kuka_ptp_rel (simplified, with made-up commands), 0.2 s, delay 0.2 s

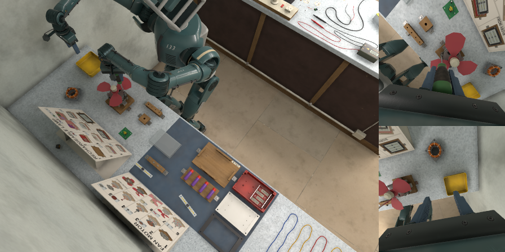R joints 131 53 -119 90 -66 95 22, 472 -323 295, 1 0 -100, 18 -98 0, 56. L joints 119 6 -101 92 119 -82 130, 388 -50 250, 0 0 -100, 76 -65 0, 29. Torso joints 367. Base. Camera 599 780 1422, -25 -31 -92, -77 64 0

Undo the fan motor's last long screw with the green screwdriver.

L: PTP_REL {A1 -3.13, A2 0.12, A3 3.57, A4 -0.08, A5 -3.19, A6 -2.94, A7 -24.39}
L: GRIP(1.0)
